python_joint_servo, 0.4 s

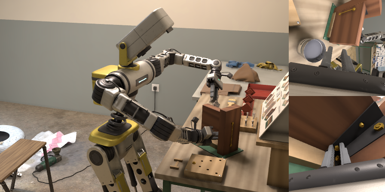R joints 71 5 -118 89 -38 -44 -112, 453 181 892, 61 77 -17, 56 -27 78, 16. L joints 98 102 -104 97 138 -78 -24, 336 406 1007, 21 -74 -64, -29 -67 68, 24. Torso joints 427. Base. Camera 880 -1400 1667, -45 83 -33, 88 47 0
right.servo_j([1.231, 0.085, -2.066, 1.553, -0.661, -0.776, -1.947])
right.gripper.move(0.016)
left.servo_j([1.713, 1.778, -1.815, 1.695, 2.412, -1.355, -0.427])
left.gripper.move(0.024)
torso.move(0.427)
base.move(0.000, 0.000, 0.000)

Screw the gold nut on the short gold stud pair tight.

right.servo_j([1.255, -0.003, -2.209, 1.488, -0.762, -0.977, -2.214])
left.servo_j([1.715, 1.779, -1.810, 1.697, 2.411, -1.359, -0.422])
torso.move(0.426)
